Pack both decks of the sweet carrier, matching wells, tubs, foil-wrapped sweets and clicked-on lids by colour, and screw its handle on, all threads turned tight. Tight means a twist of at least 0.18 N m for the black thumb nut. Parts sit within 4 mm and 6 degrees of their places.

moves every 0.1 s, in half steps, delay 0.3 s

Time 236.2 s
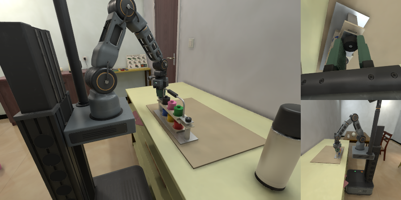C523 R514578460502600498567500574025e470465426

R500500500501612499508
R500500500500572500500
R500500500500520500500
R501500501500458500500
R503500500500408500500
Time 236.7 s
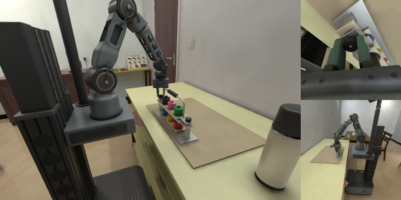C523 R513578460499600498598500479025e470465426

R501500499500384500500
R500500500500380500500
R500500500499380499500
R501500501499388499489
R500500500500428500500
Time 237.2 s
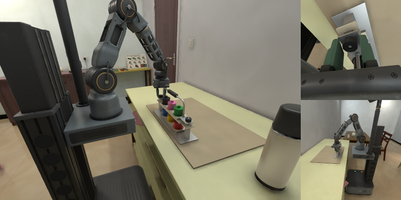C523 R514578460500600498598500521033e470465426

R500500500500480500500
R500500500500544500500
R500500500500592500500
R500500500500616500500
R500500500500620500500
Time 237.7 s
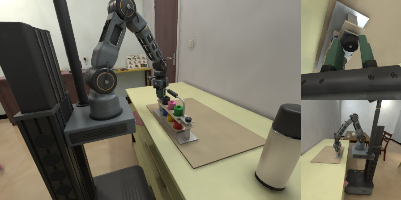C523 R514578460503600498559500581027e470465426

R500500500501620499500
R500500500501614499510
R500500500500574500507
R501500501500520500500
R501500501500456500500
